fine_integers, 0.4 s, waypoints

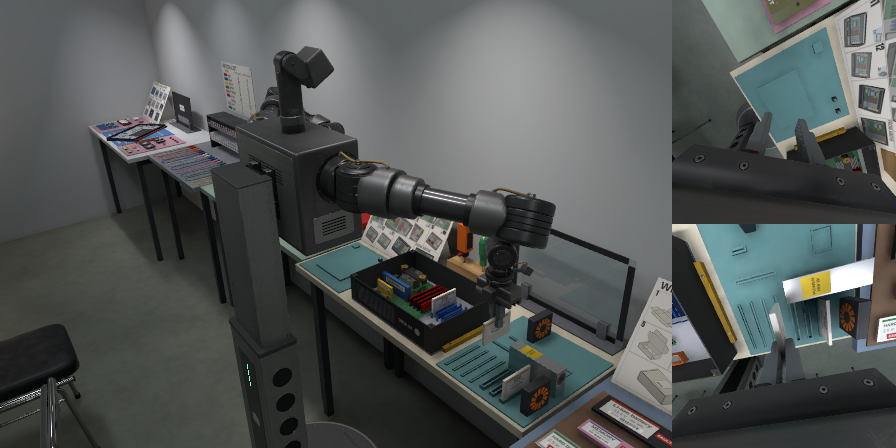R 368 -430 176, 0 0 -100, 3 -100 0, 6. L 372 373 233, 0 0 -100, 80 -61 0, 33. Base. Camera -601 -1277 1054, 46 78 -42, 84 -54 -7
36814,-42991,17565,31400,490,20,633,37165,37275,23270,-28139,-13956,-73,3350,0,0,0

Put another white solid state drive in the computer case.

41839,-28234,17272,31409,502,-5,33,37218,37346,23201,-28145,-13959,-49,3350,5,-1,2
